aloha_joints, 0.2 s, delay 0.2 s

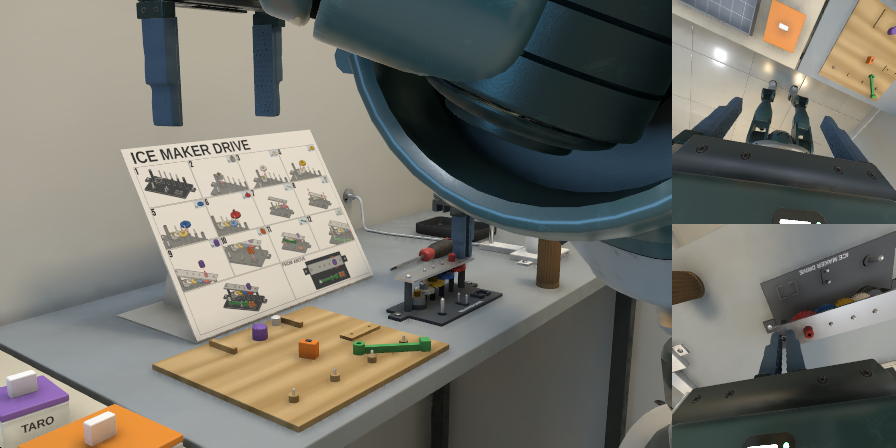R joints 89 77 -114 63 -78 68 0, 400 -625 922, 0 0 -100, 27 96 0, 8. L joints 113 29 -84 112 -65 98 -94, 346 65 1200, 0 0 -100, 0 -100 0, 110. Torso joints 475. Base. Camera -16 507 1226, 50 -84 -21, -86 -51 -1
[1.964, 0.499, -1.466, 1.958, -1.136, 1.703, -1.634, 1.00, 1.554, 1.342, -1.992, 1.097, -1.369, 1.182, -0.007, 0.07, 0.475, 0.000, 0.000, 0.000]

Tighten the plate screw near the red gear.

[1.964, 0.500, -1.466, 1.958, -1.137, 1.702, -1.635, 1.00, 1.540, 1.339, -1.975, 1.092, -1.370, 1.188, 0.908, 0.00, 0.475, 0.000, 0.000, 0.000]
